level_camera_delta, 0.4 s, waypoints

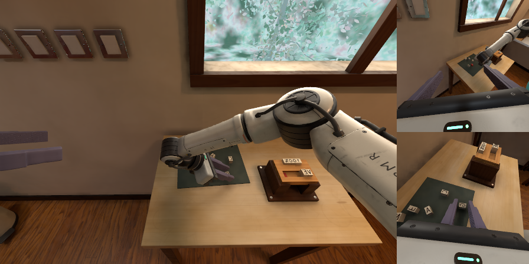R 107 514 312, 68 71 17, 25 0 -97, 32. L -306 239 211, 63 51 59, 77 -28 -58, 128. Base. Camera 1348, 0 70 72, 100 0 0

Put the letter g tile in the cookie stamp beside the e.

R500500500500500500480
